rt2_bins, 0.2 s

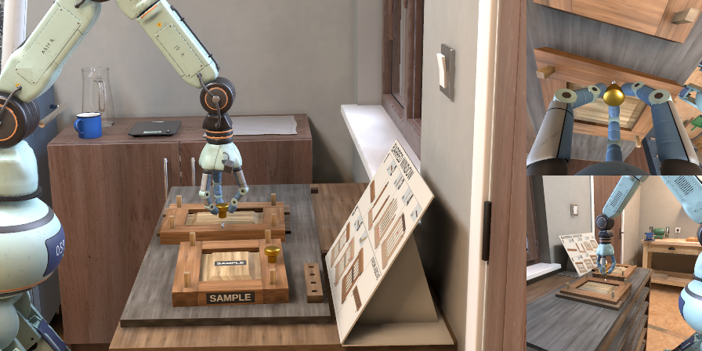R 436 -14 98, 0 1 -100, -96 27 0, 25, tips 0 -21 146, 18 10 146, -18 10 146. Base. Camera 540 -1889 672, 0 97 -26, 100 0 -2

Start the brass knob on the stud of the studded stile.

0 128 127 122 128 128 128 236 128 128 128 128 128 128 128 128 128 128 128 128
